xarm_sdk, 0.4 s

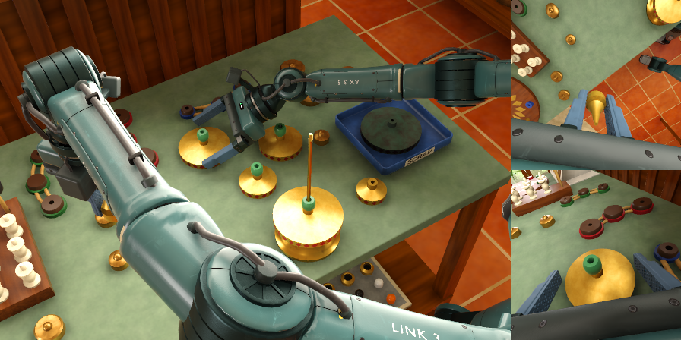R 712 -122 27, 65 58 -50, 66 -75 0, 110. L 592 224 295, -1 0 -100, -99 -11 1, 27. Base. Camera 195 504 891, 35 -54 -77, -87 -49 -5
right.set_servo_cartesian([712.4, -121.6, 27.5, -179.5, -60.2, 41.2])
right.set_gripper_position(849)
left.set_servo_cartesian([592.2, 224.1, 295.2, 179.6, 0.1, -83.7])
left.set_gripper_position(208)
base.move(0.0, 0.0, 0.0)

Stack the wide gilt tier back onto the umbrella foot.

right.set_servo_cartesian([714.5, -119.7, 16.5, -179.7, -60.2, 41.2])
left.set_servo_cartesian([592.2, 223.8, 295.5, 179.6, 0.0, -83.7])
left.set_gripper_position(0)
base.move(0.0, -0.1, 0.0)
